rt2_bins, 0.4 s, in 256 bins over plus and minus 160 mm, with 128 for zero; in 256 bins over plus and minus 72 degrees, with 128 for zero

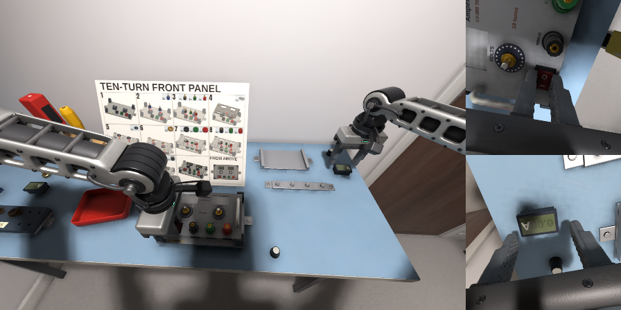R 505 -356 46, 0 0 -100, 4 100 0, 63. L 293 138 56, 0 0 -100, -100 5 0, 17. Base. Head 0 46. Camera 121 0 468, 70 0 -72, 0 -100 0

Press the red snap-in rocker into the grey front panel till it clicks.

0 122 125 123 128 128 122 110 128 128 128 128 128 128 181 128 128 128 128 128
